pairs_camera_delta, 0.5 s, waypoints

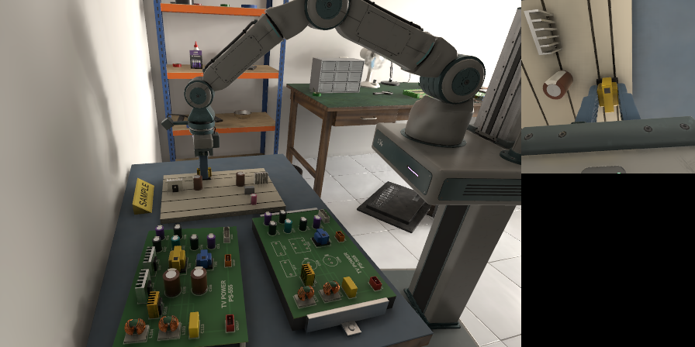R -162 -5 857, -4 89 45, -23 -45 86, 25. Camera 423, 4 -89 -45

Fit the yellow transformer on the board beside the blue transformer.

position x=+9 y=-28 z=-25 rotation rx=+0.2 ry=-5.3 rz=-2.7 grip=-25
